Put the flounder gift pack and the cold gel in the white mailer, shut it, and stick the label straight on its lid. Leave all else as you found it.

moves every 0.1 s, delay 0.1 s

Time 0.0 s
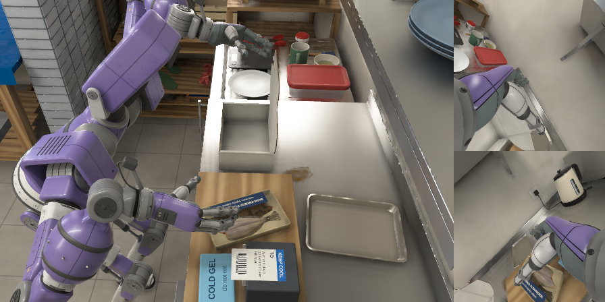C542 R494664392565532569570509429096t515488623i521606624m504606625r487607622e402703348 L520636499572525435440476424096t515512623i521394624m504394625r487393622e432626573

hold
R500497500 L500497500
R499491500e497490500 L499491500e498492500
R499484500e495481500 L498483500e496483499
R499477500e494473499 L498477500500500499500e495478499
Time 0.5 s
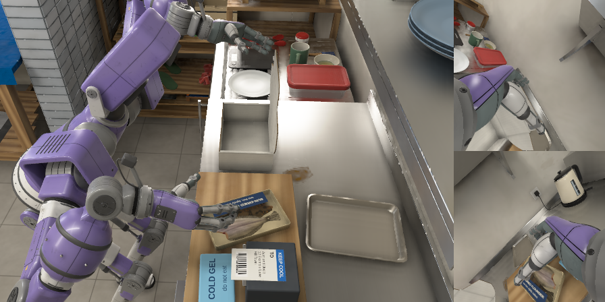C542 R493659392565532569570509429096t515488623i521606624m504606625r487607622e401698348 L519631499572524435440476424096t515512623i521394624m504394625r487393622e431623572

R500473500500500500500e493467498 L499473501e495477498
R500474500e494469499 L500474501e496477498
R500478500e496475500 L500478500e497477498
R500480500e497478500 L501480499e498478498
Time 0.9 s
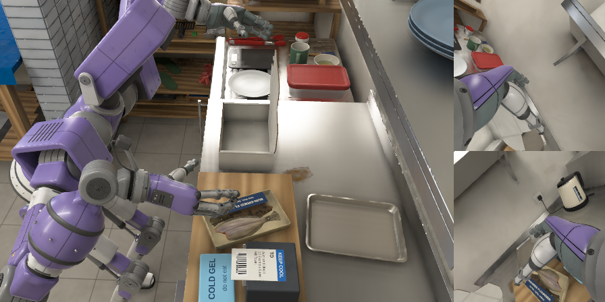C542 R493649392565532569570509429096t515488623i521606624m504606625r487607622e399685348 L519621499573524435440477424096t515512623i521394624m504394625r487393622e429613572

R500479500e496476500 L501479500e498478498
R500479500e496476500 L500480500e497478498
R500479500e496476500 L500480500e497478498
R501483500e496479501 L501483500e499478498
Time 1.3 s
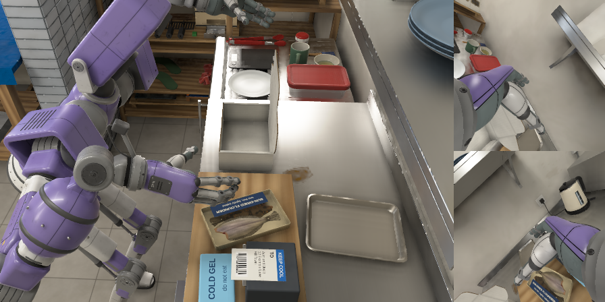C542 R493639392565532569570509429096t515488623i521606624m504606625r487607622e397674347 L519611499573524436440477424096t515512623i521394624m504394625r487393622e428603571

R501490500e497487502 L502490500500500501500e500480499
R501497500 Le501489499
L501501500
hold
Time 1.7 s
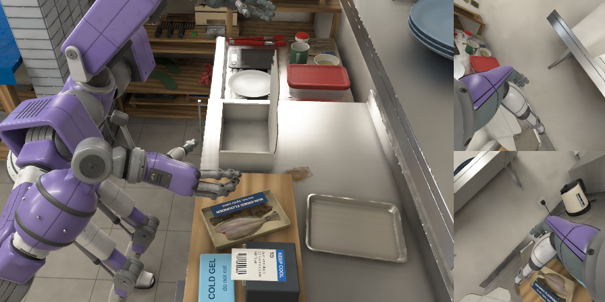C542 R494638392565532569570509429096t515488623i521606624m504606625r487607622e396671348 L520610499572525436440476424096t515512623i521394624m504394625r487393622e428598571

hold
R500499500
hold
R500498501501499500500
R500495505504498499500
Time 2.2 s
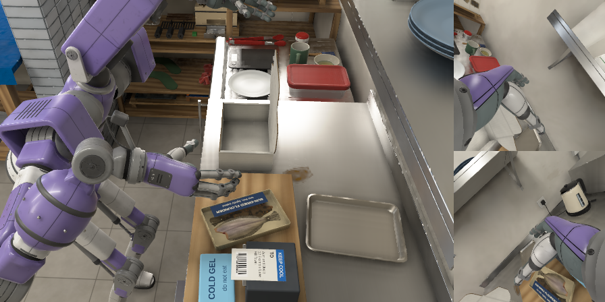C542 R494637392565532569570509430096t515488623i521606624m504606625r487607622e396671348 L520610499572525436440476424096t515512623i521394624m504394625r487393622e428598571

R500492510507496498500
R499488515511493498500
R498482518515491497500
R496476521519489496500
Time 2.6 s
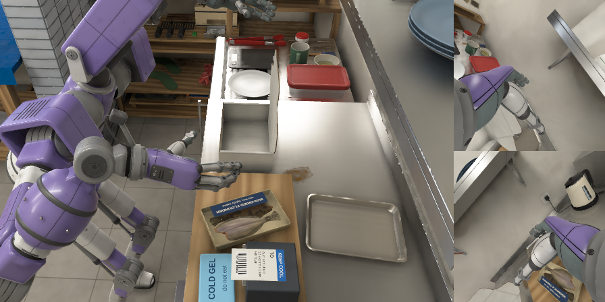C542 R493633397560521577576516437096t515488623i521606624m504606625r487607622e397670348 L520610499572525436440476424096t515512623i521394624m504394625r487393622e428598571

R494470523523486496500
R491464523526485496500
R488457521530484496500e510498500
R485450518534482497500e509497499
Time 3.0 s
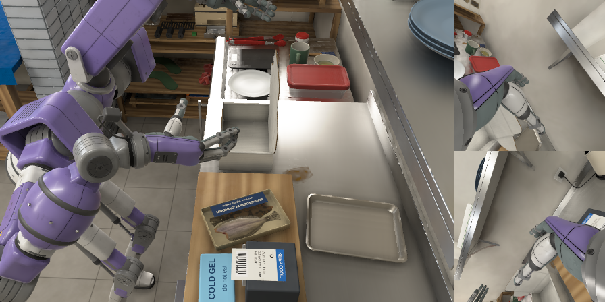C542 R488615408540482590589532467096t515488623i521606624m504606625r487607622e401669347 L520610499572525436440476424096t515512623i521394624m504394625r487393622e428598571

R483445512537480498500e510496499
R482441503540479499500e510495499
R481438494543478500500e512494500
R483437484546478502500e513493500
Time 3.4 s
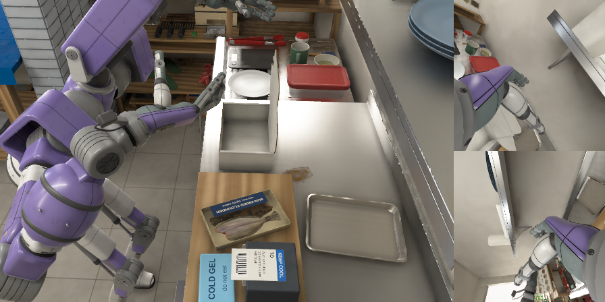C542 R481591410517438576592537510096t515488623i521606624m504606625r487607622e405666347 L520610499572525436440476424096t515512623i521394624m504394625r487393622e428598571

R486440473547478505500e512492500
R491446464548477507500e511490500
R498453457549477508500
R506461451549477511500
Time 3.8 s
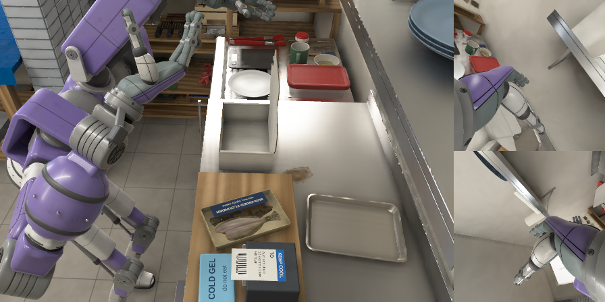C542 R475565395507402520577518561096t515488623i521606624m504606625r487607622e410662347 L520610499572525436440476424096t515512623i521394624m504394625r487393622e428598571

R513470448550477513500e509486500
R519482449549478514500e510485501
R525495454548479516500
R528505459547480518500
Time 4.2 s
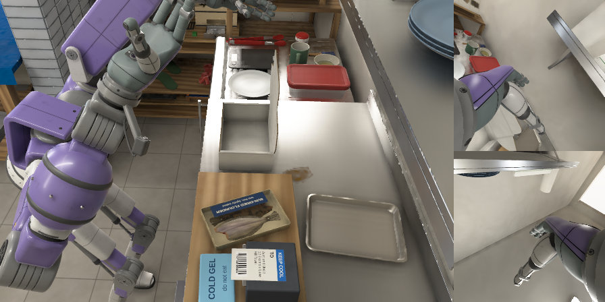C542 R485554368535421450550471581096t515488623i521606624m504606625r487607622e414655348 L520610499572525436440476424096t515512623i521394624m504394625r487393622e428598571

R529515467545482520500e503481501 Le500500501
R527523476543484521500e501480502 Le500500501
R523529484541486521500e500481502
R520533493537488522500e501482503
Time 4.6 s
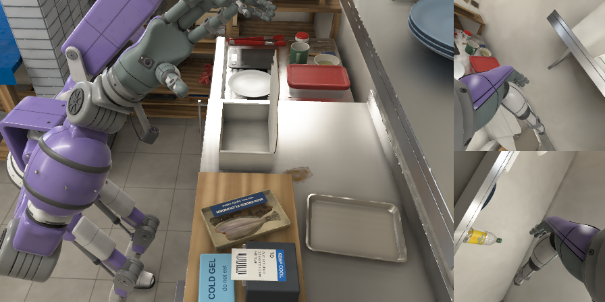C542 R496564357564471429546440566096t515488623i521606624m504606625r487607622e415647348 L520610499572525436440476424096t515512623i521394624m504394625r487393622e428598571

R514534500534490522500e500481503
R508535505531491522500e500484503 L500500500
R502532509528493521500e496485502
R497531510524494520500e497485503
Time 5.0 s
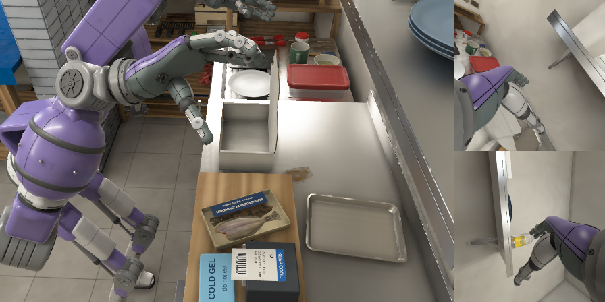C542 R502583358573534440562432538096t515488623i521606624m504606625r487607622e415640350 L520610499572525436440476424096t515512623i521394624m504394625r487393622e428598571

R493526512521495518500e497489502
R491524513518497516500e498490502
R490520512515498515500e497490502
R490516510512498513500e497491502
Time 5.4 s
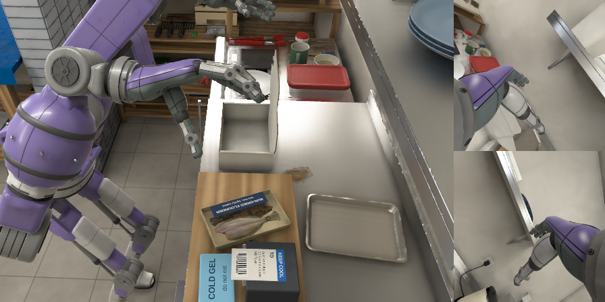C542 R498594364565562456576439525096t515488623i521606624m504606625r487607622e413636350 L520609499572524436440476424096t515512623i521394624m504394625r487393622e428598571

R491512508509498510500e499493502
R493509507506498508500e498496501
R495505504504499505500
R497502502
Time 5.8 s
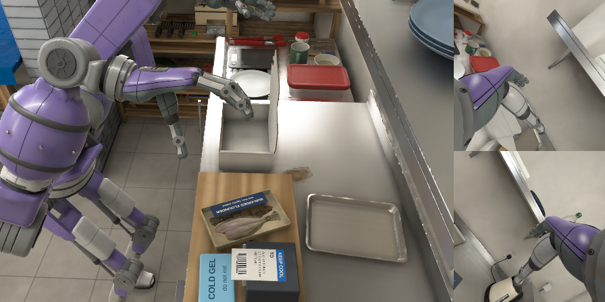C542 R494599367556576466583448520096t515488623i521606624m504606625r487607622e412634351 L520610499572525435440476424096t515512623i521394624m504394625r487393622e428598571

hold
hold
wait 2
L500501501498500501500
L499502503495500503500
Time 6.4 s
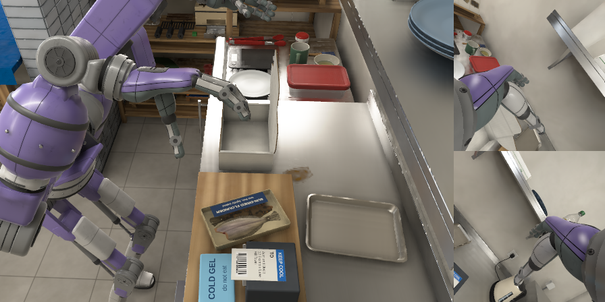C542 R494599368555576466583448520096t515488623i521606624m504606625r487607622e412634351 L520610499572524435440476424096t515512623i521394624m504394625r487393622e428598571

L499504506491501505500e497507508
L499505508487501507500e495509510
L497506508482501509500e495512513
L496506508478502510500e495516516
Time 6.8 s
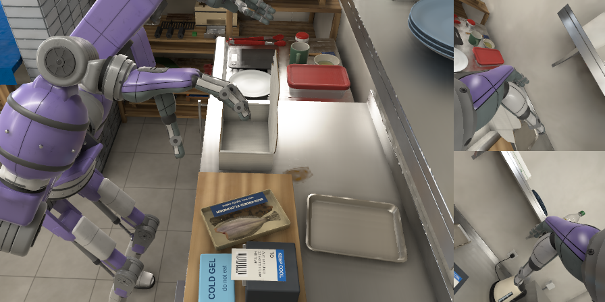C542 R494599368555576466583448520096t515488623i521606624m504606625r487607622e412634351 L519611502569518430443455431096t515512623i521394624m504394625r487393622e426602575

L496506508474503511500e496520518
L495505507470504513500e497524520
L493502505466505515500e498527520
L493499503462506516500e499530520
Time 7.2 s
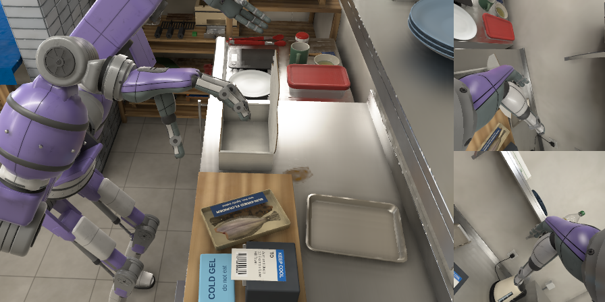C542 R494599368555576466583448520096t515488623i521606624m504606625r487607622e412634351 L517613504564501424450425457096t515512623i521394624m504394625r487393622e425612584

L493494502458507516500e502534520
L493489502455508517500e505538519
L495486502453509518500e509540517
L497482503450510520500e514542514
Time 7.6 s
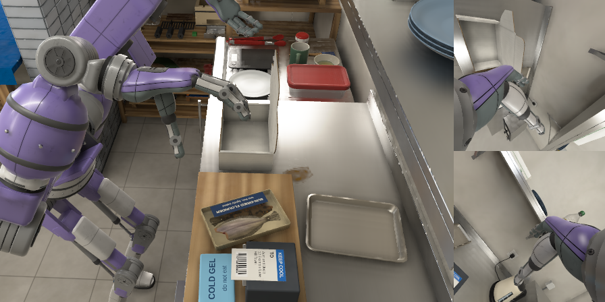C542 R494599368555576466583448520096t515488623i521606624m504606625r487607622e412634351 L513608505560465428470407520096t515512623i521394624m504394625r487393622e427628592

L500479505449511522500e518542511
L504479507447513525500e523543507
L510481508447514527500e528543503
L516486506449515530500
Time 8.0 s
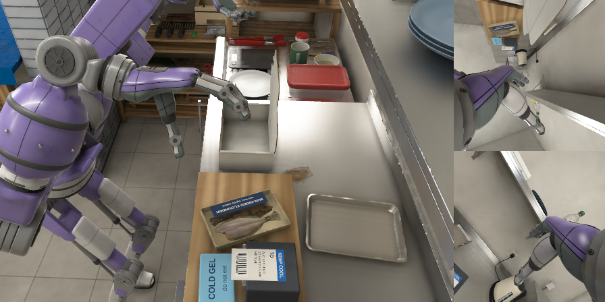C542 R494599368555576466583448520096t515488623i521606624m504606625r487607622e412634351 L514598509567440456507446584096t515512623i521394624m504394625r487393622e436646595

L522492501452517533500
L526500493455518536500
L528507482460519538500
L527514468465521541500e544519477
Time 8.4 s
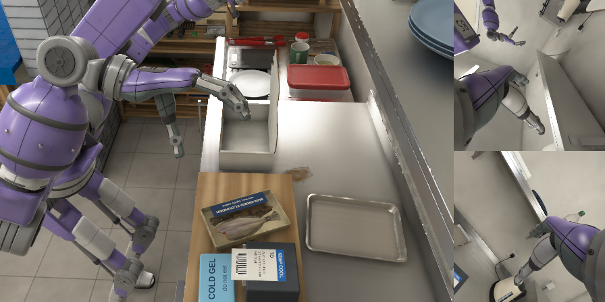C542 R494599368555576466583448520096t515488623i521606624m504606625r487607622e412634351 L525597509587457476537525589096t515512623i521394624m504394625r487393622e453660590

L523521454472522543500e545515473
L518530438477525547500
L507533428485524545500
L494535425494522543500
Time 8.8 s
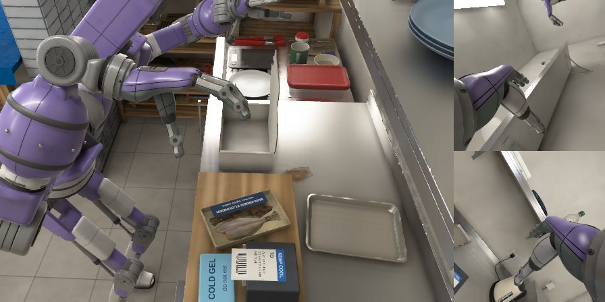C542 R494599368555576466583449520096t515488623i521606624m504606625r487607622e413634351 L534611482586509450523581554096t515512623i521394624m504394625r487393622e472664577

L481539422501522542500
L470542423506521539500
L461544427512519537500
L456545436518516533500e525477457
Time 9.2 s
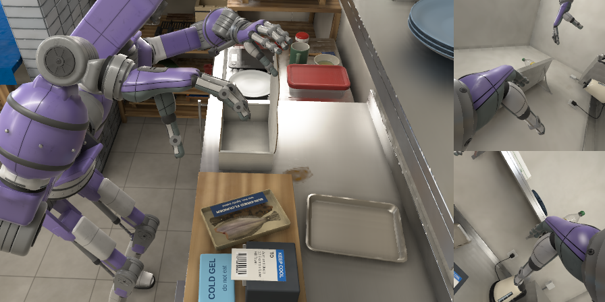C542 R494599368555576466583448520096t515488623i521606624m504606625r487607622e413634351 L524628451553551432493582556096t515512623i521394624m504394625r487393622e487658560

L455544447522513528500e520475459
L458540460524510521500e515474460
L461537470526508516500e512476461
L468532479525506512500e508477464
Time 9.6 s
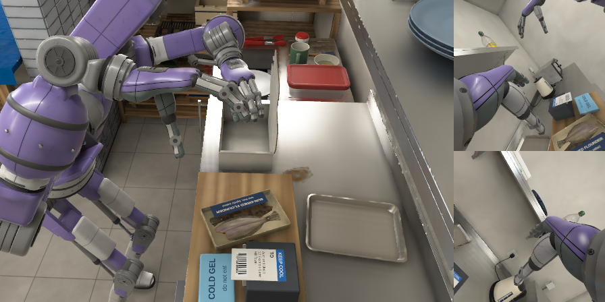C542 R494599368555576466583448520096t515488623i521606624m504606625r487607622e412634351 L504648430516585450478552582096t515512623i521394624m504394625r487393622e494647542

Re499500500 L474526486522505508500e504479468
L478521491520504505500
L482518495518503503500
L486512498515502502500
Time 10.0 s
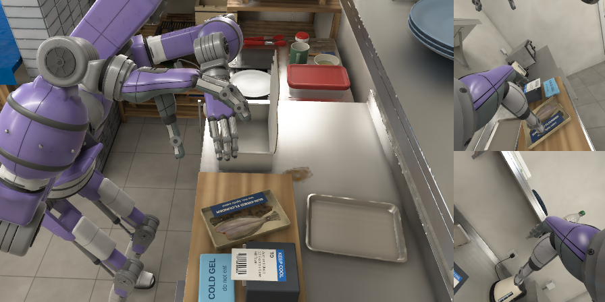C542 R494599368555576466583449520096t515488623i521606624m504606625r487607622e412634351 L492660426503598480480520596096t515512623i521394624m504394625r487393622e496639529

L490510499511501501500
L493507500508501500500
L495504500505501500500e498492494
hold
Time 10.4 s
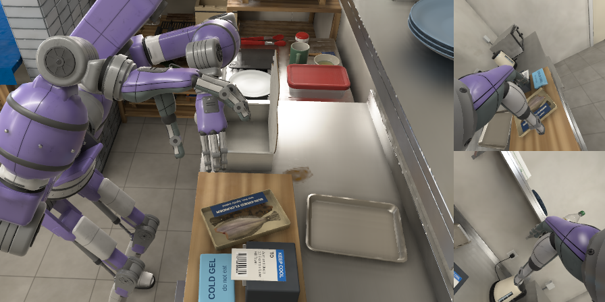C542 R494599368555576466583448520096t515488623i521606624m504606625r487607622e412634351 L488664426501600496482505598096t515512623i521394624m504394625r487393622e495635524

hold
hold
hold
B499500503
B492497514
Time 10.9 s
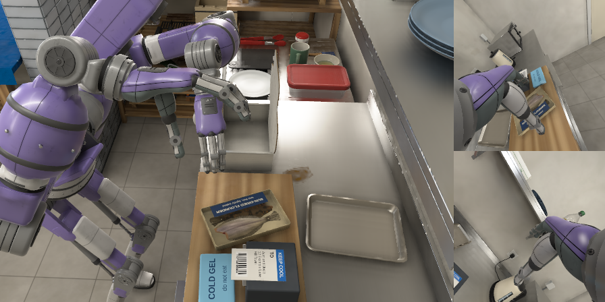C542 R494599368555576466583448520096t515488623i521606624m504606625r487607622e412634351 L488664426501600496482504598096t515512623i521394624m504394625r487393622e495635524

B481493532
B472490546
B470490550
B475492543
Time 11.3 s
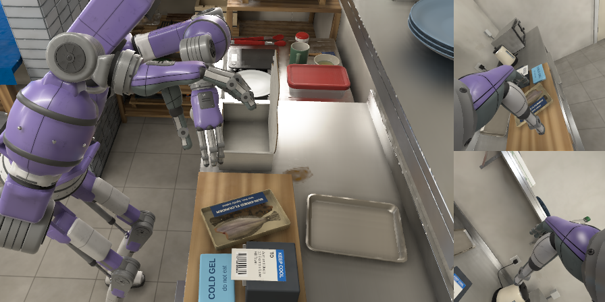C542 R495599377558576472581448528096t515488623i521606624m504606625r487607622e417634353 L483664435501600496472504596096t515512623i521394624m504394625r487393622e477635534

B485495526
hold
hold
hold
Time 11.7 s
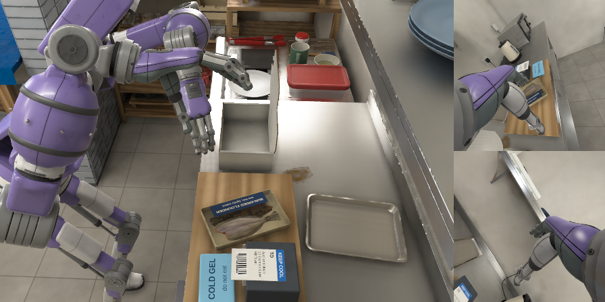C542 R496599384560576476579448534096t515488623i521606624m504606625r487607622e418634353 L480664440502600496466504594096t515512623i521394624m504394625r487393622e470635538

hold
hold
hold
hold
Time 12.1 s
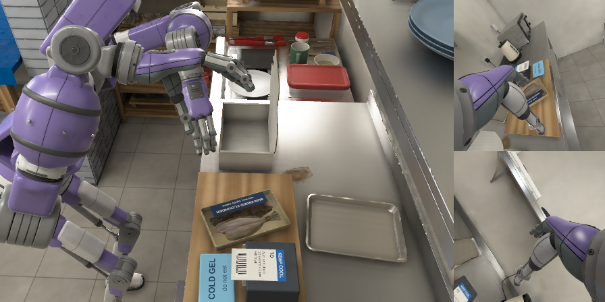C542 R496599384560576476579448533096t515488623i521606624m504606625r487607622e418634353 L480664440502600496466504594096t515512623i521394624m504394625r487393622e471635538

hold
Lt500503499i500496498m500499499
Lt499510495i500488494m500492496r500496498
Lt499517490i500481487m500484490r500492495
Lt502519486i500479485m500483488r500483489
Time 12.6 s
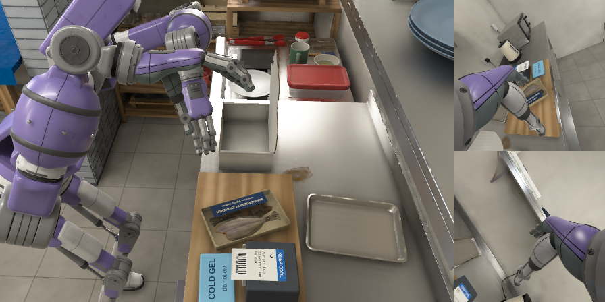C542 R496599384560576476579448533096t515488623i521606624m504606625r487607622e418634353 L480664440502600496466504594096t514519620i521389622m504389623r487391620e471635538

Lt500514489m500485488r500481486
Lt500508493i500493493m500490492
Lt497503497i500497497r500493494
Lt499501498r500497497
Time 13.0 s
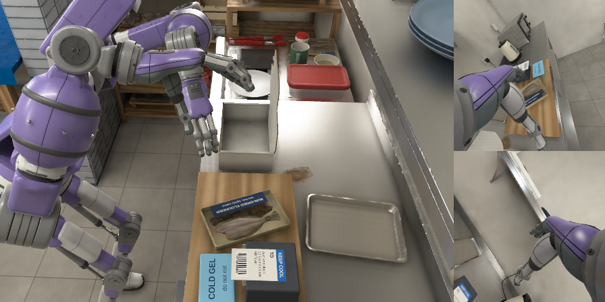C542 R496599384560576476579448533096t515488623i521606624m504606625r487607622e418634353 L480664440502600496466504594096t515536608i521371608m504371609r487371606e471635538

L501501499t501498501i500503502m500503502r500502502
L506506495497500497500i500502501m500501500r500503503
L512512488493500493500t501490507i500506504m500504502
L520520481491500491500t500498502i500502502m500502502
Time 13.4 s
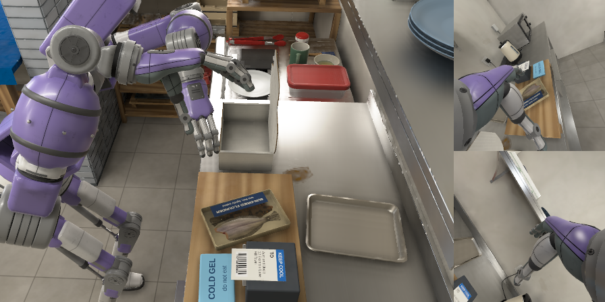C542 R496599384560576476579448533096t515488623i521606624m504606625r487607622e418634353 L483666437507599492466510594096t515533609i521374609m504372609r487373608e471637538

L527526474490500490500t500494504i500504502m500503501
L533531468492500493500t500503498i500499500m500500501
L535532466497499497500t500498502i500502502m500501501
L537534464503499502500t500503499i500498500m500499501
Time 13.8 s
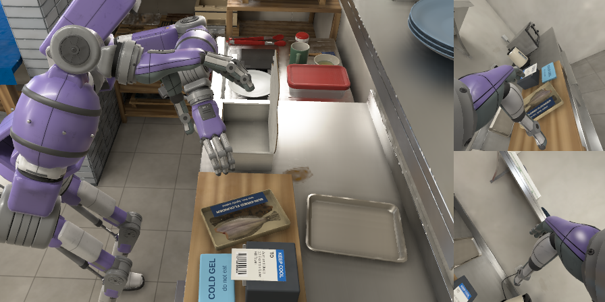C542 R496599384560576476579448533096t515488623i521606624m504606625r487607622e418634353 L496679425516597482467522592096t515530611i521375611m504374611r487373608e475648529

L538534464508500507500t500502499
L532537469510500510500
L523538477509500509500e495513452
L513533487505500505500e496512470
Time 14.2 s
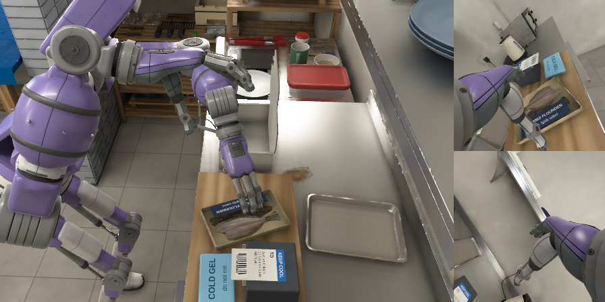C542 R496599384560576476579448533096t515488623i521606624m504606625r487607622e418634353 L508692413504600493466508594096t515532610i521374611m504373612r487373608e475654507

L505525496502499502500
L502515499
L501505500
hold
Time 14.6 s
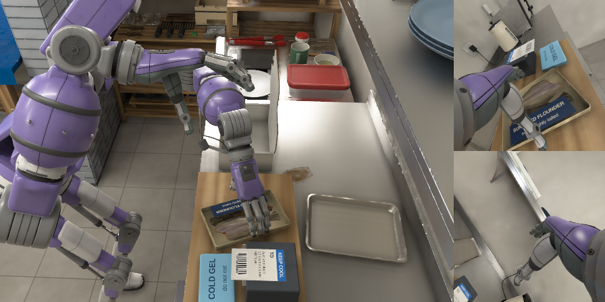C542 R496599384560576476579448534096t515488623i521606624m504606625r487607622e418634353 L511701411501600496465504594096t515532610i521374611m504373612r487373608e474657504

hold
L500507500
L500515500
L500517500
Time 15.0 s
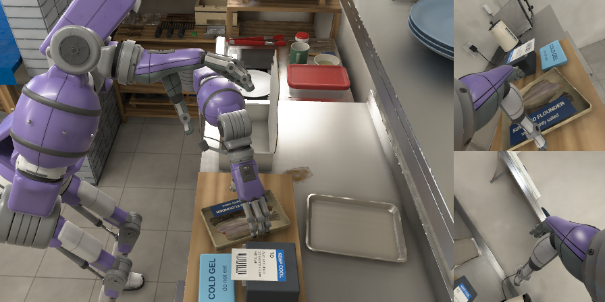C542 R496599384560576476579448534096t515488623i521606624m504606625r487607622e418634353 L511703411501600496465504594096t515532610i521374611m504373612r487373608e474659504

L500515500
L500509500500499500500
hold
hold
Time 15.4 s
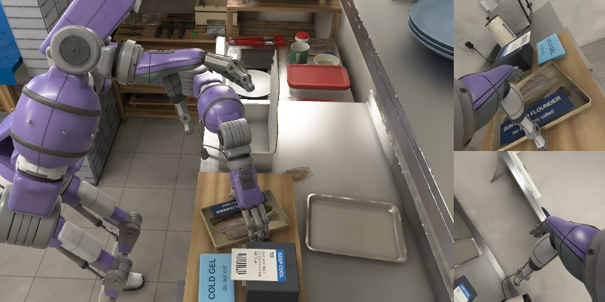C542 R496599384560576476579448533096t515488623i521606624m504606625r487607622e418634353 L511709411501600496464504593096t515532610i521374611m504373612r487373608e474661504

Lt500498502i500504503m500504502r500504503
Lt500492506i500510507m500509507r500509507
Lt500488508i500514509m500512509r500513509
Lt500496504i500512508m500512508r500512508
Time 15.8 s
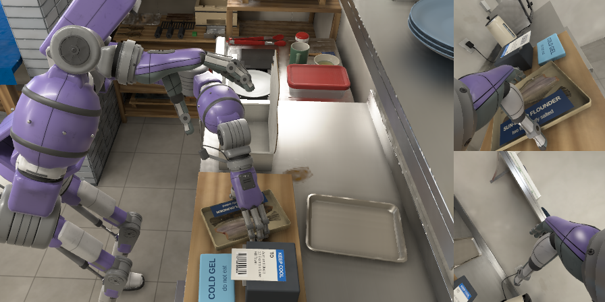C542 R496599384560576476579448534096t515488623i521606624m504606625r487607622e418634353 L511708411501600496464504593096t515527615i521383618m504383620r487383616e474661504

Lt500502498i500500499m500498498r500504502
Lt500498500i500502500m500496496
Lt500495501i500501499m500497496r500498499
Lt500491504i500504502m500503501r500499500
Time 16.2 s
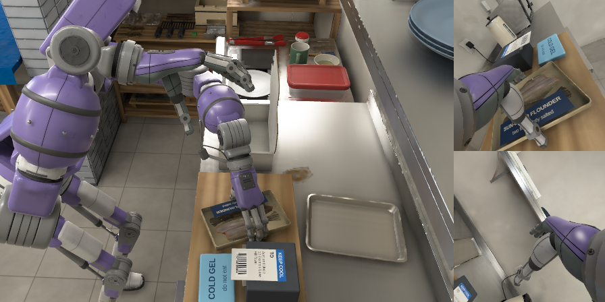C542 R496599384560576476579448533096t515488623i521606624m504606625r487607622e418634353 L511709411501600496464504593096t515526615i521384617m504381617r487384616e474661504

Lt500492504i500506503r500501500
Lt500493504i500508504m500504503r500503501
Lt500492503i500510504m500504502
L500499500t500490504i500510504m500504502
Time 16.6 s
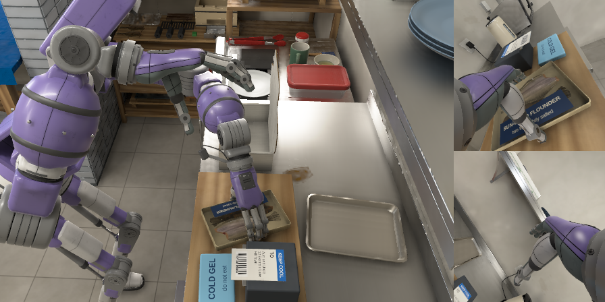C542 R496599384560576476579448533096t515488623i521606624m504606625r487607622e418634353 L511708411501600496464504593096t515523617i521385618m504385619r487385617e474661504

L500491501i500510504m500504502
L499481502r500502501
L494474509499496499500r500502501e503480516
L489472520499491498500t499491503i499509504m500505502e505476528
